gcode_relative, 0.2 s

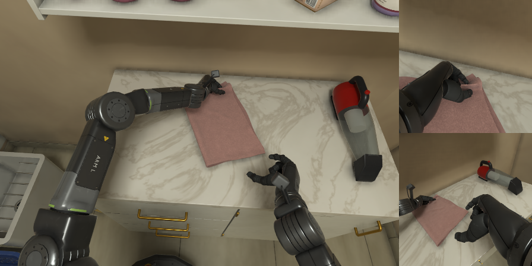R 548 82 1028, 4 74 -67, 100 -5 0, 47, tips 15 4 124, 15 89 125, 6 43 74, -10 40 66, -21 39 60. L 758 442 878, 67 -32 -67, -39 -92 5, 7, tips 16 -31 125, 16 -63 126, 6 -43 74, -10 -40 66, -21 -39 60. Camera 239 12 1631, 35 37 -86, 75 -66 2

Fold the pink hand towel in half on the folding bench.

T1 G91 G1 X0.0 Y0.0 Z0.0 A0.0 B0.0 C0.0 S47.8
T2 G91 G1 X-1.1 Y-3.2 Z0.8 A0.0 B0.0 C0.0 S0.0
T2 M100 (thumb) -0.7 -4.5 0.2
T2 M100 (index) -0.2 3.8 0.1
